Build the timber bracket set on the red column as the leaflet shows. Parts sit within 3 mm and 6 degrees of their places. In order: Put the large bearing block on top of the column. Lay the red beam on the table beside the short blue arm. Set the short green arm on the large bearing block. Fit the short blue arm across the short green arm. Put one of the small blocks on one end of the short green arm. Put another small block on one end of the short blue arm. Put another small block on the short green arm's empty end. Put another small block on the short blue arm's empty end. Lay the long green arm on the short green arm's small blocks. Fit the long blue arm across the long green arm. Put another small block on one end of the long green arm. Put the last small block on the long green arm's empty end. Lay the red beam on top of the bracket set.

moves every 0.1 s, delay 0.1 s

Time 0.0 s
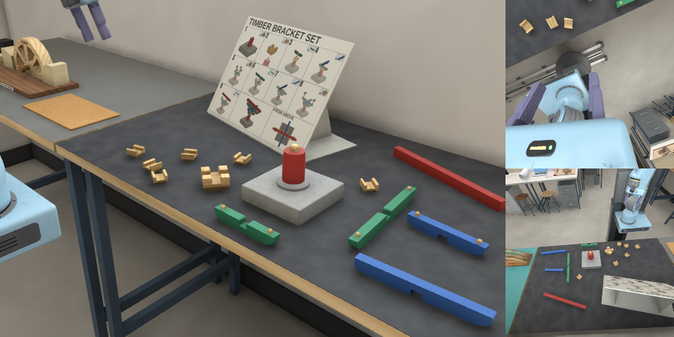C526 R434550482530595498561479424072e338486476

hold
B500497498
B500488492
B500476485
B500464478
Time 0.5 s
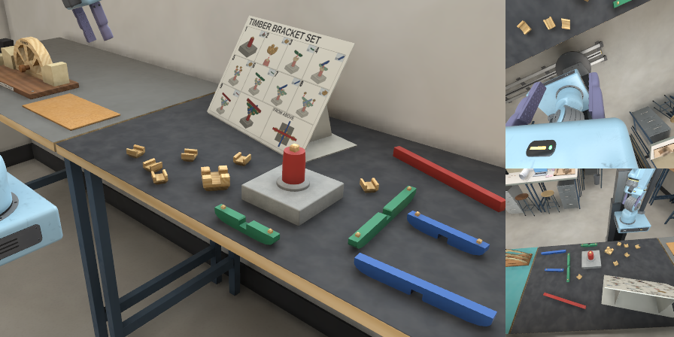C526 R438550477530595497559479422072e342486473

B501454472
B503446466
B504440462
B506438461
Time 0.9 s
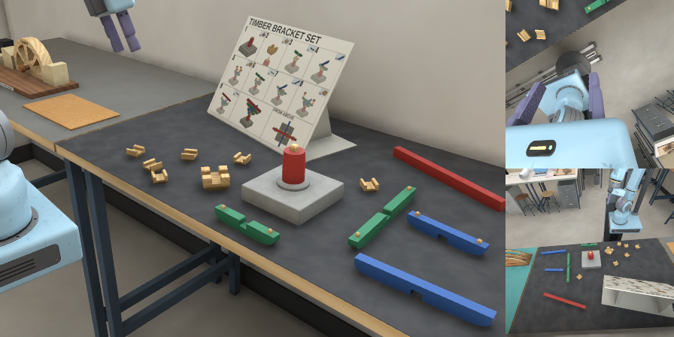C526 R457550454529596494551479417072e361486459

B508437460
B509440461
B510446465
B510453470
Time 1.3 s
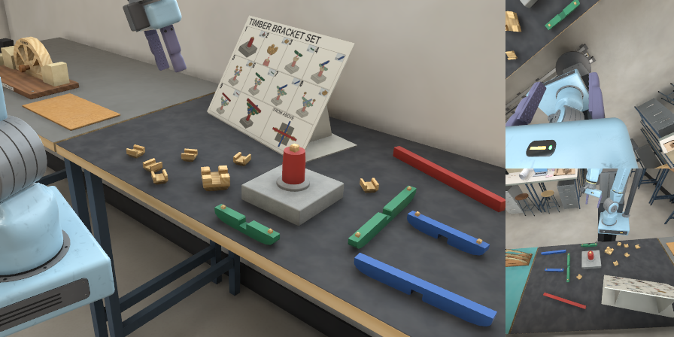C526 R478550426528596491541479411072e383486442

B510461475
B508471481
B505483488
hold
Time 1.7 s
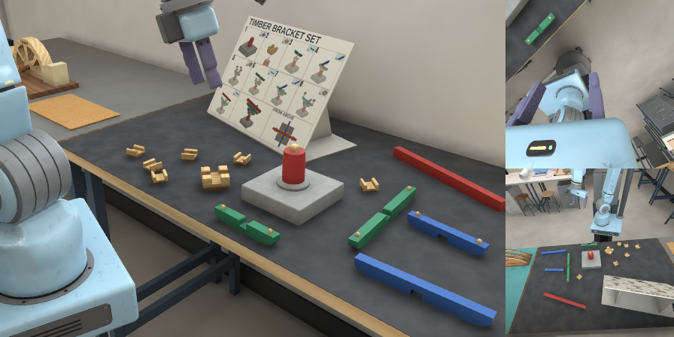C526 R488550411528596489536479409072e395486433

hold
hold
hold
hold
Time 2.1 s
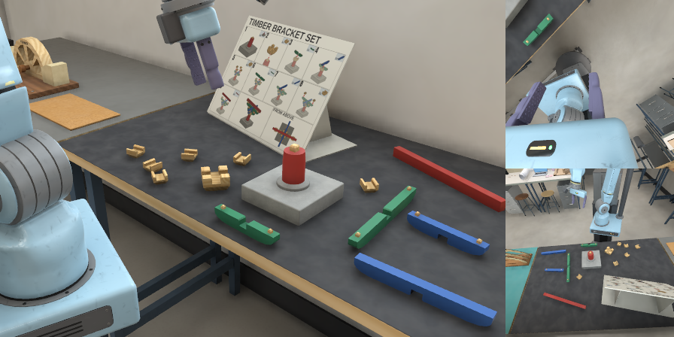C526 R488550411528596489536479409072e395486433

hold
hold
R501501501500499500500
R503502504500498499500
R505503507501496499500
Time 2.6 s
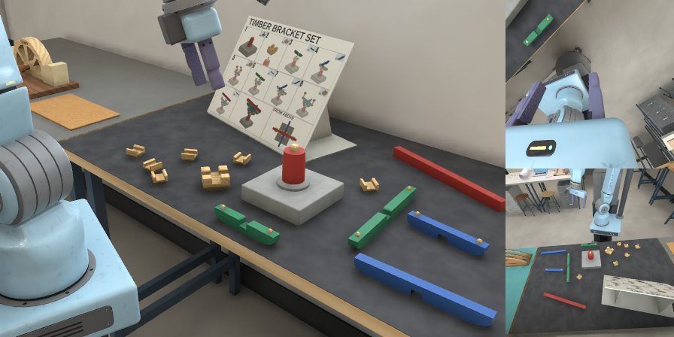C526 R489550412528595490537479410072e395486433

R507505511501494499500
R510506514501492498500
R512508519501491497500
R513510523502489497500
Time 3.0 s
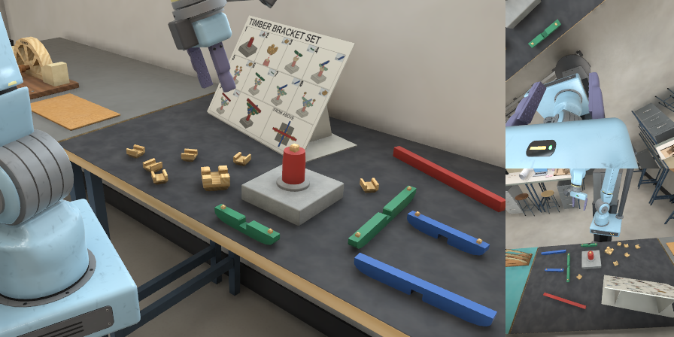C526 R493553418532595494546479414072e397485431

R514511527502487496500
R514512532502486495500
R513513536503485495500
R513513539504484495500
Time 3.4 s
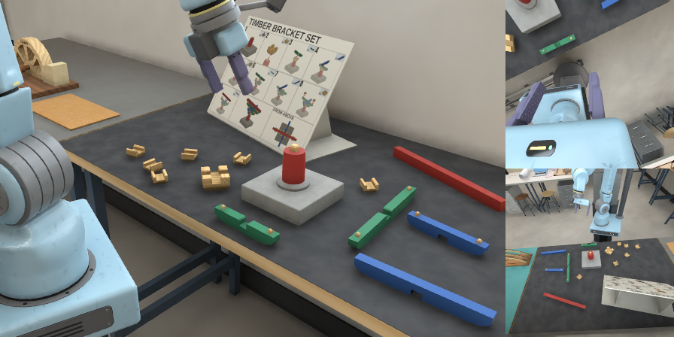C526 R499558432538592505562478424072e402484427

R511514542504484494500
R509515547504483493500
R506515549504483493500
R502516551504483493500
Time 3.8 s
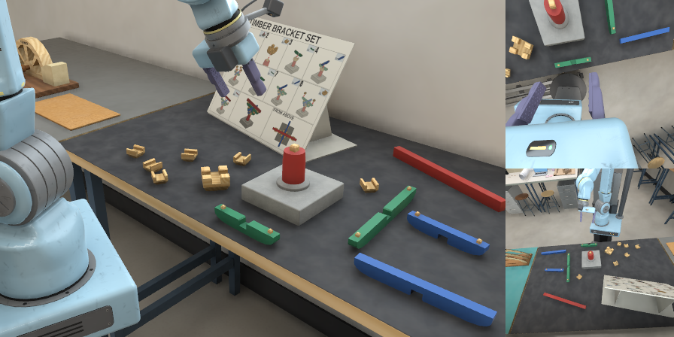C526 R503565452543588520577476440072e409483424

R498515551504484493500
R495515552505485493500
R491516553505485492500
R487515550504486492500
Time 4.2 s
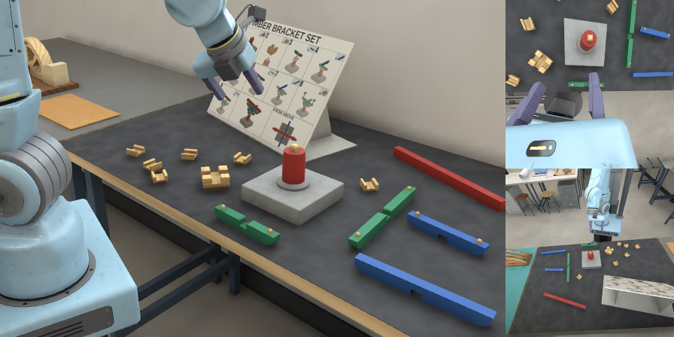C526 R501572474546581536585470457072e418483423

R482515548504486493500
R480516546504489494500
R480517541505494496500
R482517534506500499500
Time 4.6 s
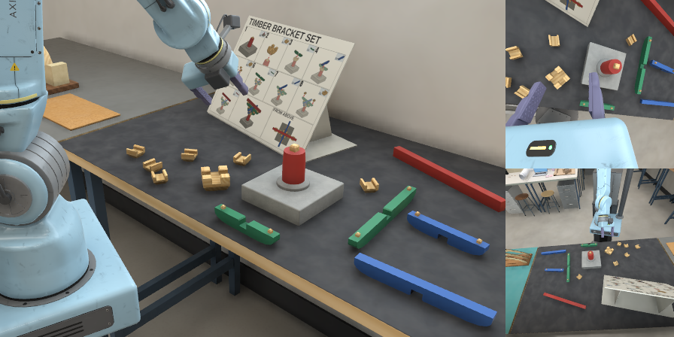C526 R493579493547574547588464468072e428484425

R487518524507507504500
R492519514507513508500e527506508
R497520505507518511500
R500521499507521512500
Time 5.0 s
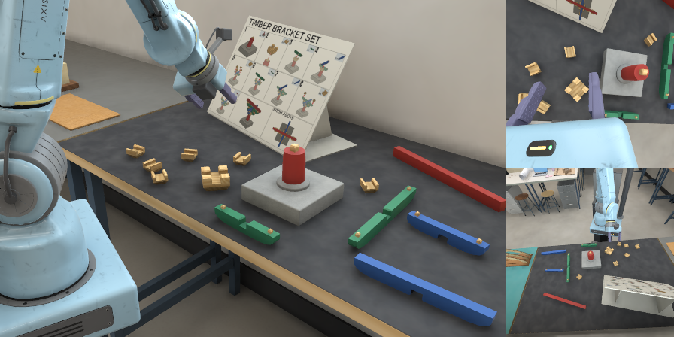C526 R489587500548575546583477449072e439486429

R499522497505520512500
R498523494504521513500e522508508
R497522493503521512500e521508507
R496522492502520510500e519508508
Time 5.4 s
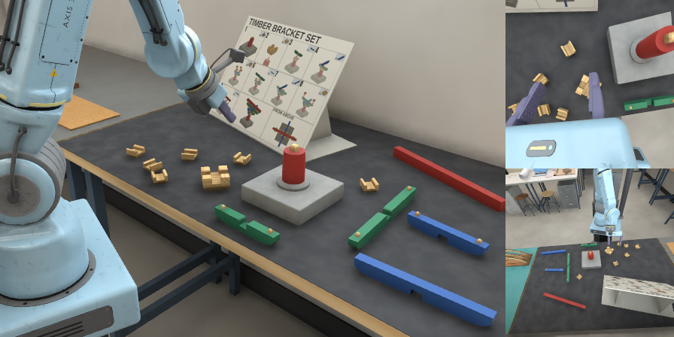C526 R488598497547581534562496422072e449490433

R494522492501518509500e517508509
R493521492500517509500e515508509
R493519491499516508500e513507509
R492517491498515508500e513507508
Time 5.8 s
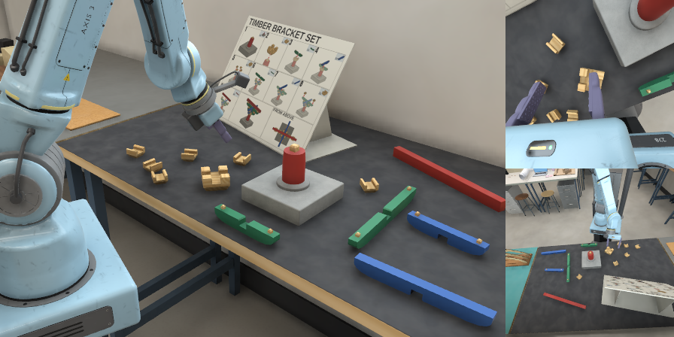C526 R485606494544587523543502410072e456493437

R492515491498514507500e511507507
R492514492498512506500e510507507
R493512493497510505500e508506507
R494510494498508504500e507505506
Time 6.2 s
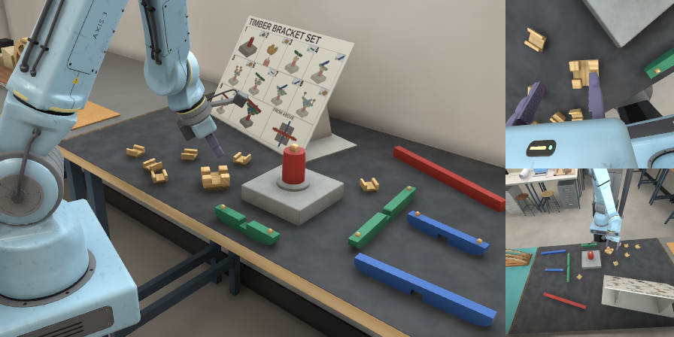C526 R482612490539591512525502403072e460496440

R495508494498507503500e506504505
R495506495498506502500e504503504
R497504497499504502500
R498502499
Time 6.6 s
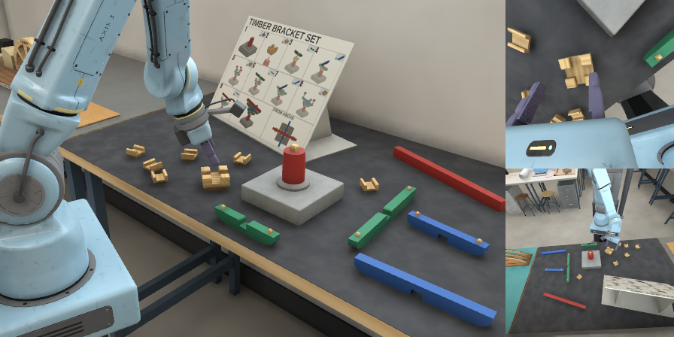C526 R480615488537593506517500401072e462497441

R499501499500501500500
R500500500
hold
hold
R502506498
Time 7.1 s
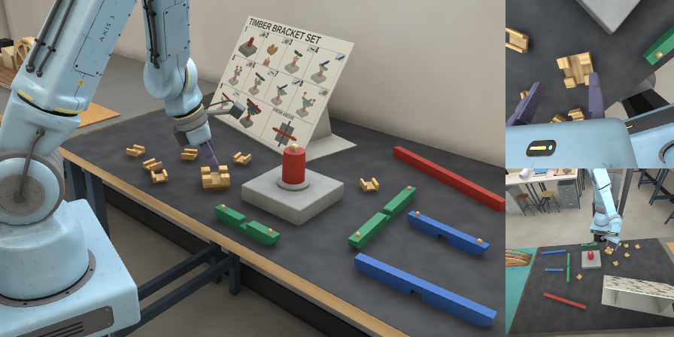C526 R480615488537593506516500401072e462498442

R503512497
R503518497
R502521498499500500500
R501521499
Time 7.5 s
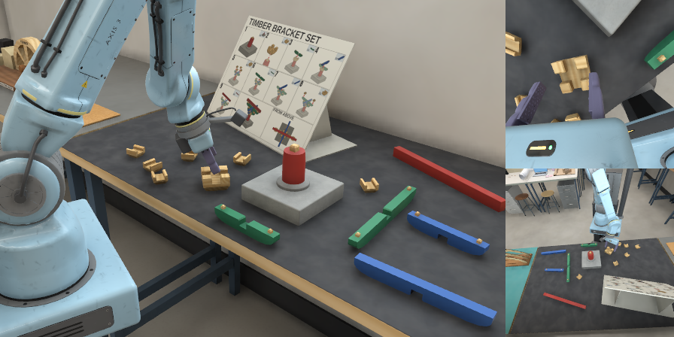C526 R481621487537593506516500401072e468502445

R500519501e519516509
R500514501e516513506
R500510501500500500479e509508505
R499504502
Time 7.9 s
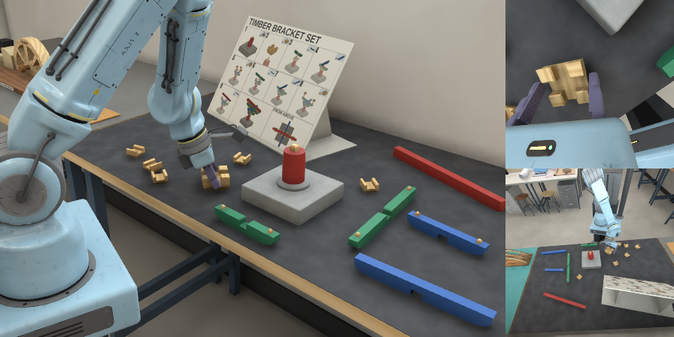C526 R481628487536593505516499401072e474508449

R500501502
hold
hold
hold
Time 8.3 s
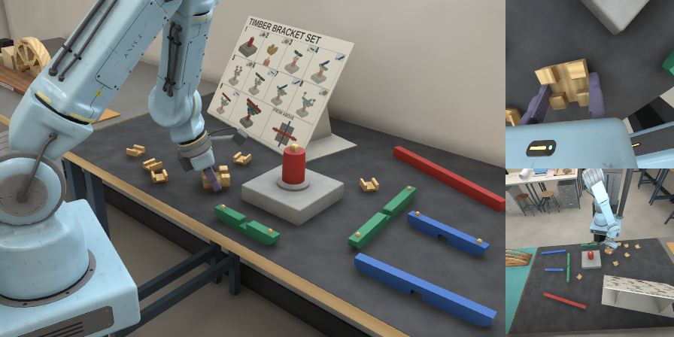C526 R481629488537593505516499401056e474508449

R500500500500500500493
R500500500500500500504
hold
hold
R500492500
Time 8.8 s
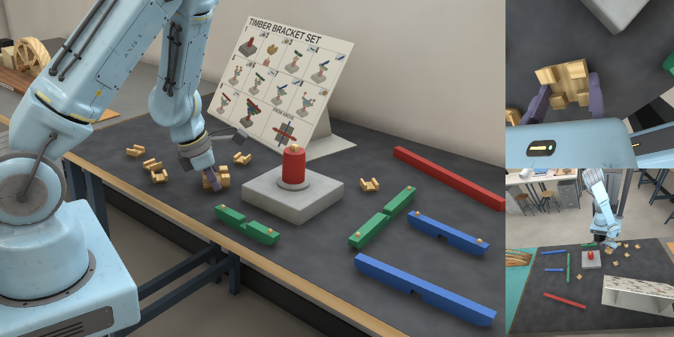C526 R481629488537593505516499401056e474508449

R501481499500498500500
R505468498500493500500
R510460496500487500500e472471464
R516462493500486500500
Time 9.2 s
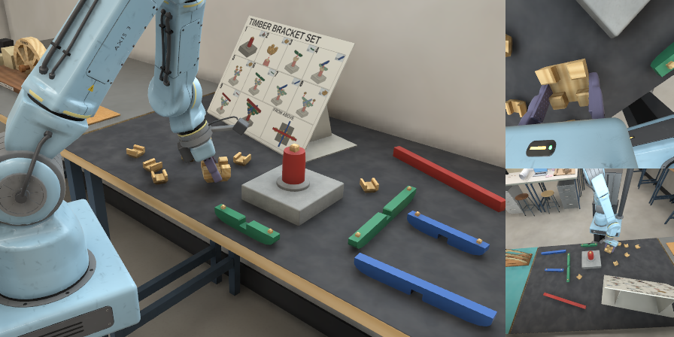C526 R483616487536593509526499403056e464498440

R520468491500486500500
R523471490500486500500
R526475488500486500500
R528478487500486500500e501498466
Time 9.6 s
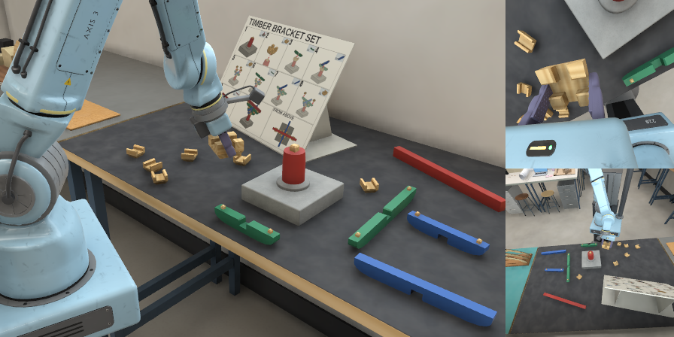C526 R491605483533593516543500410056e457492426

R531480486500486500500e509503462
R532482484499486500500e516508460
R535485484499485500500e522514457
R538488482500484500500e527521454
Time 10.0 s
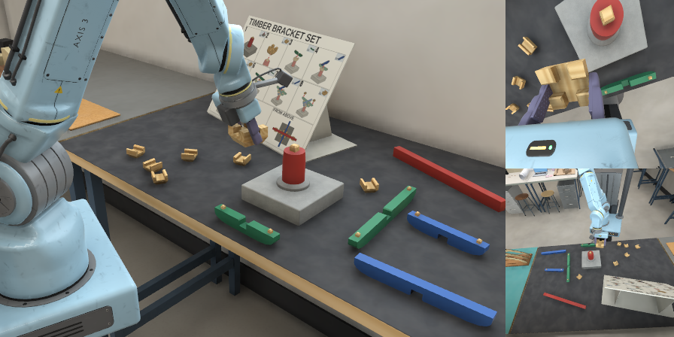C526 R507595476528593523563500422056e463496408

R535494483500486499500e527524460
R525502488500491499500e521519475
R514505494499495500500
R506503497
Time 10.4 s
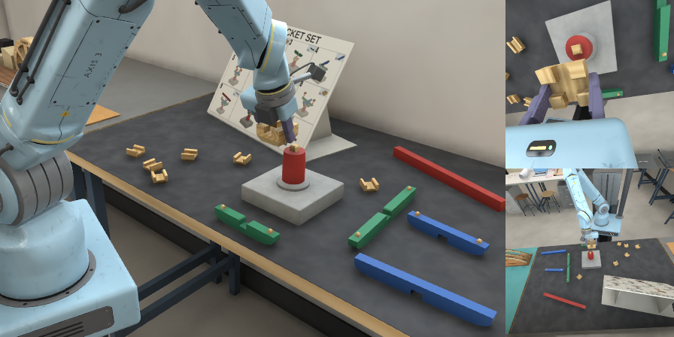C526 R518594471525593527574500432056e473504395

hold
hold
hold
hold
hold
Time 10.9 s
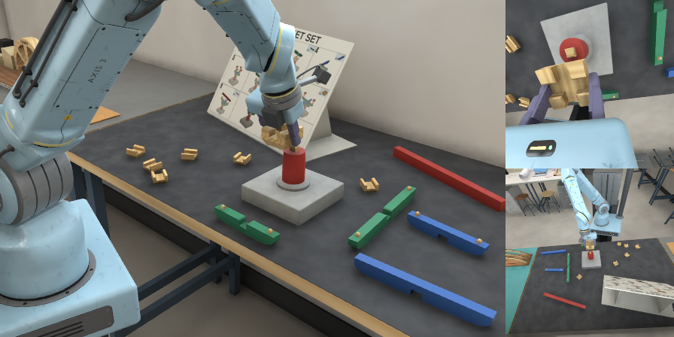C526 R518595470524593527574500433056e473504395

R499500501
hold
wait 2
R505501505
R510501510
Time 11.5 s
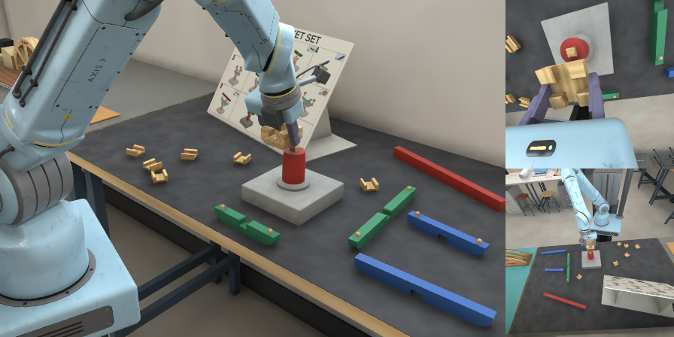C526 R518595471524593527574500433056e474504396

R514503513501500499500
R513505513
R510507510
R506508505
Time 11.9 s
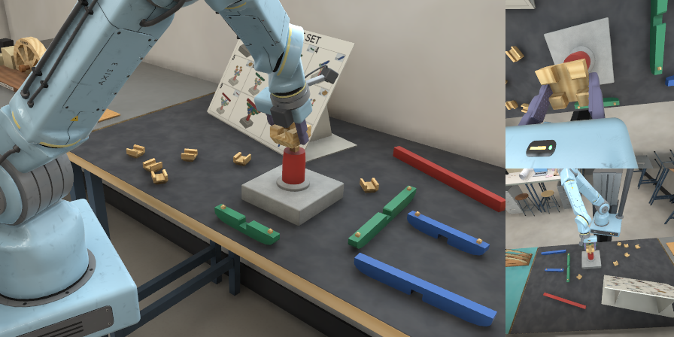C526 R524597476525593528574500433056e479508400

R502507502
R501506501
R500506500
R499506500
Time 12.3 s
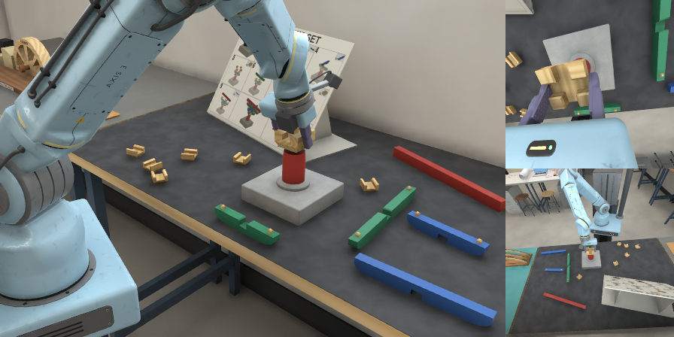C526 R525600477525593528574500433056e481509401

hold
R500501500
hold
hold
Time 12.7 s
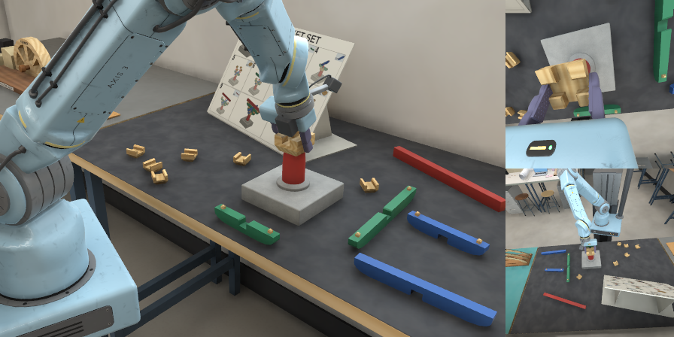C526 R525601477525593528574500433056e481509402

R499500500500501500511
hold
hold
hold
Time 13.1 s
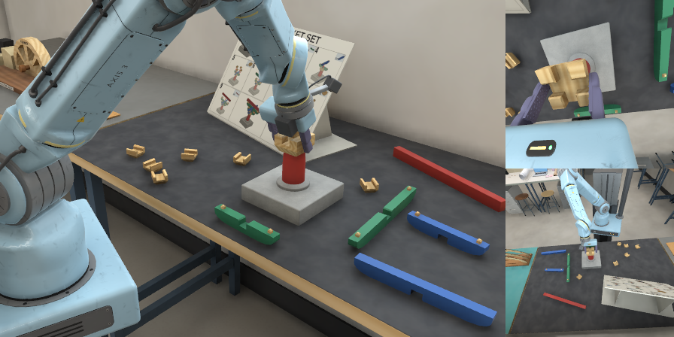C526 R525601477525593527573500432067e481509402

R500499501
R501494500
R501488499500500500505
R502480498
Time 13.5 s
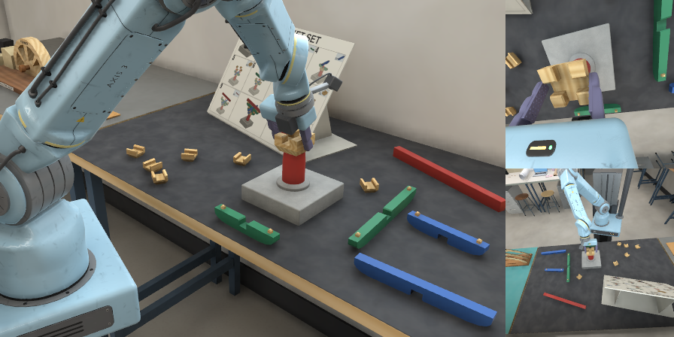C526 R525599477525593527573500432069e480508401

R503475500
R511482505501503499500
R521492511502507498500
R531500516503511498500
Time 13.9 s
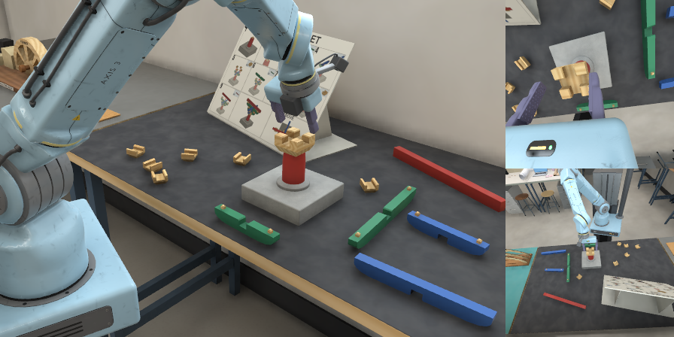C526 R530591479528592527570500429072e479507402

R537503518503515497500e515509525
R538506518503517496500e514509529
R538507519503517495500e513509533
R537507519503517495500e512510534
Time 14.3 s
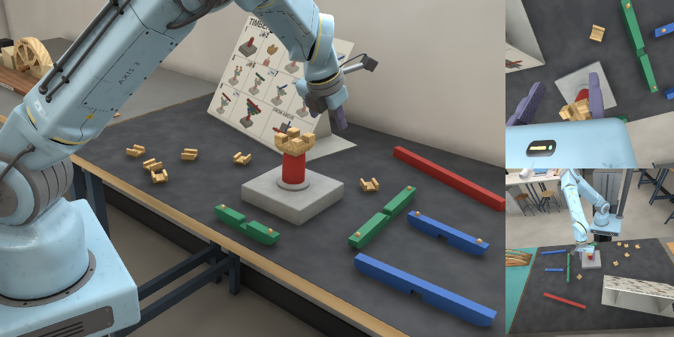C526 R546594487539589523551500414072e485511414

R538509518503517495500e513514535
R538510518502517494500e513516535
R536511517502517494500
R537512518502517495500
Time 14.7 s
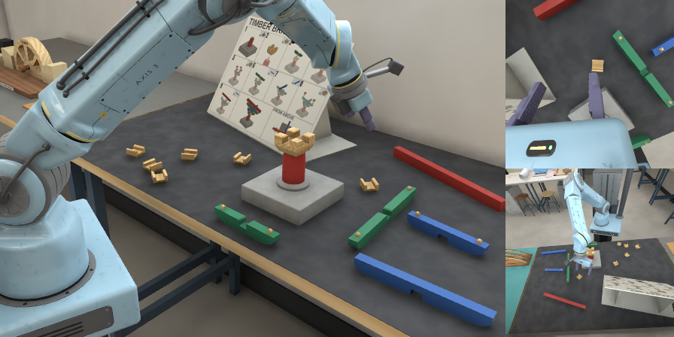C526 R563598494550585514527500404072e491518430

R537513517501517495500
R536513517501517494500
R536514517501518494500
R535516516500517495500
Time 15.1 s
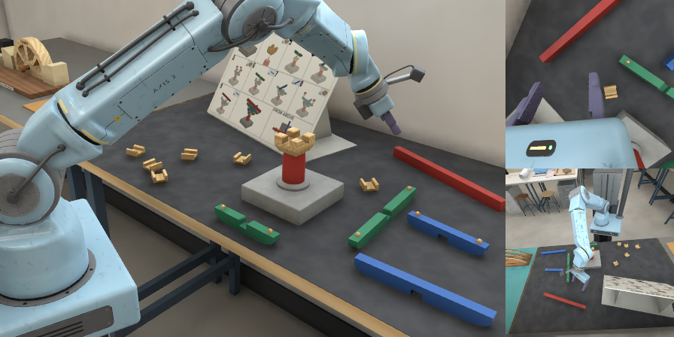C526 R579604502558581501501500400072e497531446

R534518516500517495500
R529519514500515495500
R524518512499513495500
R519518508499511496500
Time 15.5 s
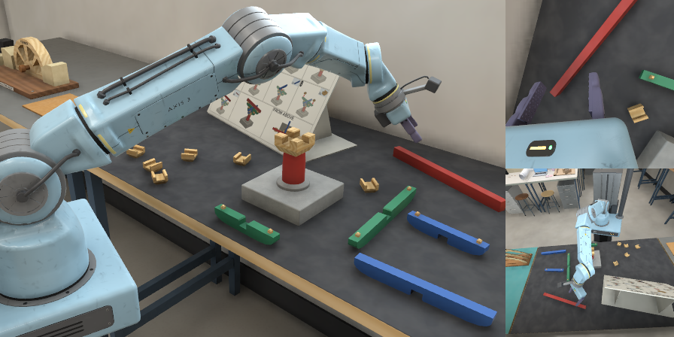C526 R591611508562577486478500402072e501551462

R513519506499507497500
R508515503500504498500
hold
R501502500
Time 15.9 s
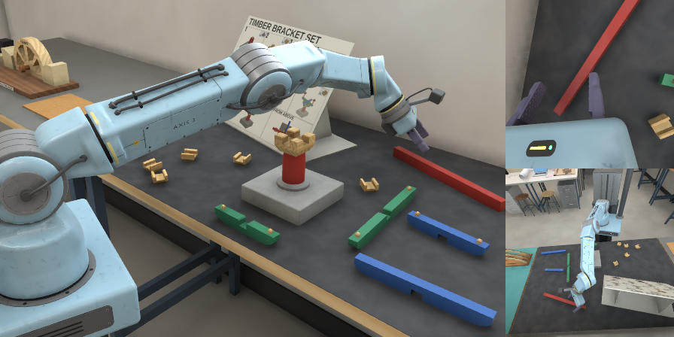C526 R595618509563575481471500404072e501563468

hold
hold
hold
R503504496
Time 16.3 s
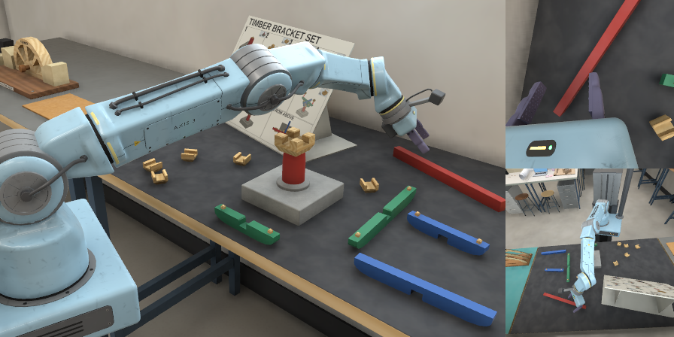C526 R595618509563575481471501404072e501563467

R506508491
R508514488499500501500
R507517489
R504519494
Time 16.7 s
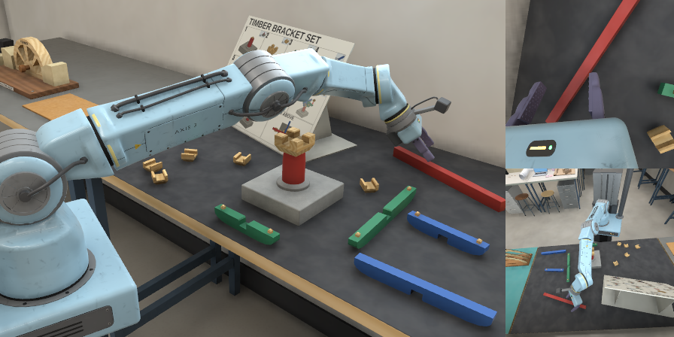C526 R598623505562576481471499404072e503567466

R501518498
R501514501
R501509502500500500460
R500505502500500500460
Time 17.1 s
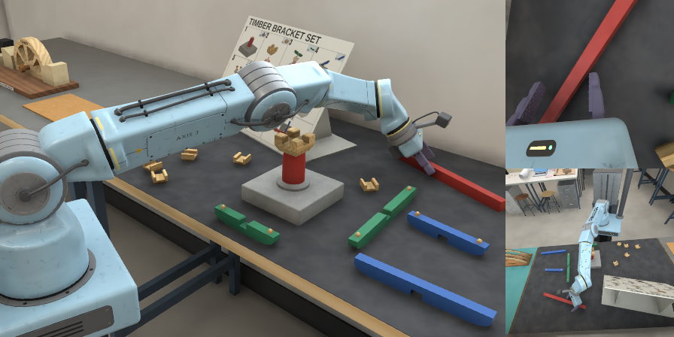C526 R599629505562576481471500404071e504571466

R500502502500500500460
R500500501500500500460
R500500500500500500462
hold
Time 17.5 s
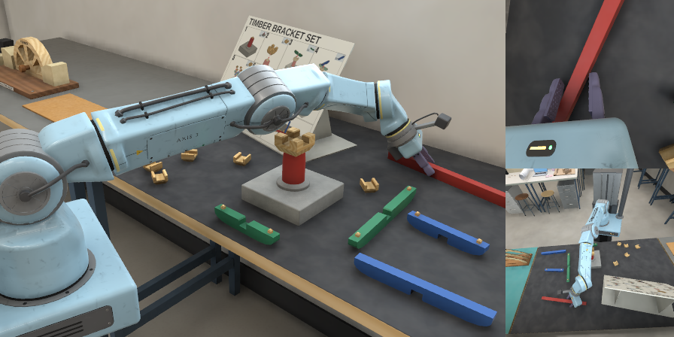C526 R599629505563576481470500404032e503571467

hold
hold
R500502500499500500492
hold
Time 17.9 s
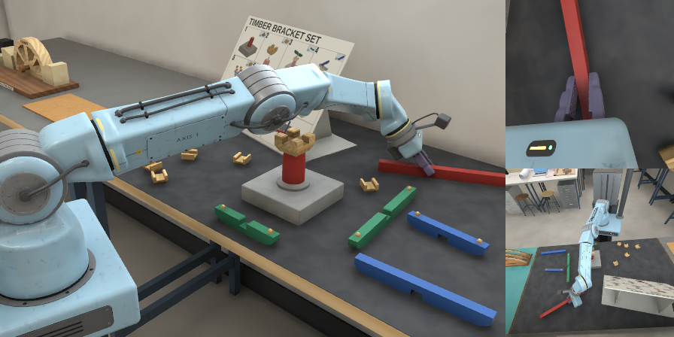C526 R599629505563576481471500404017e503572467

R500502500500500500500
hold
hold
R500494499
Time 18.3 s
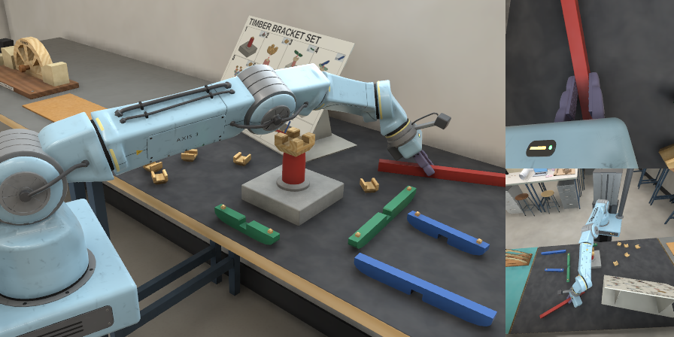C526 R599629505563575481471500404017e503572467

R499487496
R497482485
R494483473
R492484461
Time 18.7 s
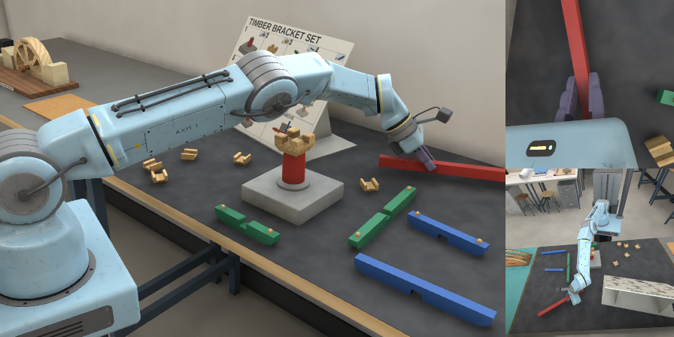C526 R597623499563575481471499404017e504559461

R489485453
R488488450
R488490450
R488492449e493467466
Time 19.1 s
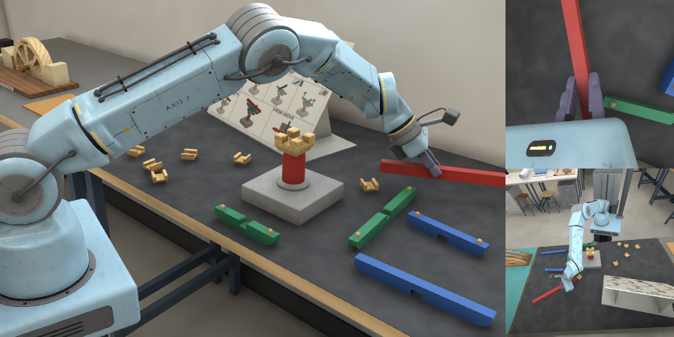C526 R592618478563575481471500404017e502539446

R488492448
R489494448
R489496450
R488499449
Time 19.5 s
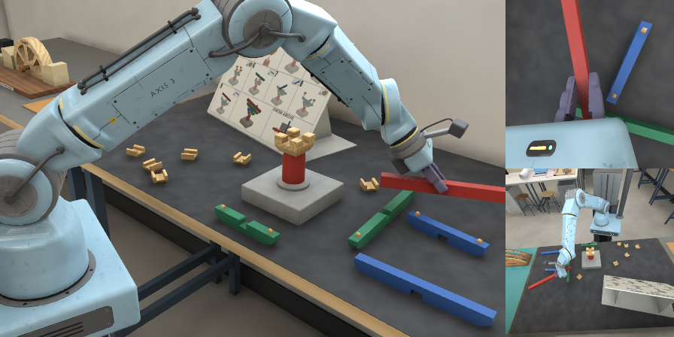C526 R587615455563576481471500404017e497527432

R488501449
R488505449e494488475
R489510449e496492474
R490517456e501499479
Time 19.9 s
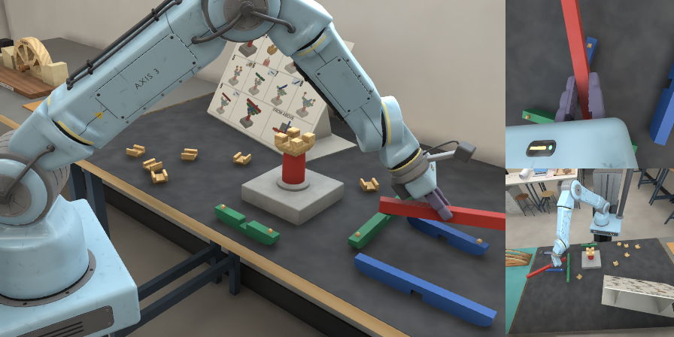C526 R582617433563576481471500404017e494521422

R492525463e505506481
R495525477e508511486
R498521489e509512491
R499515498e507510496
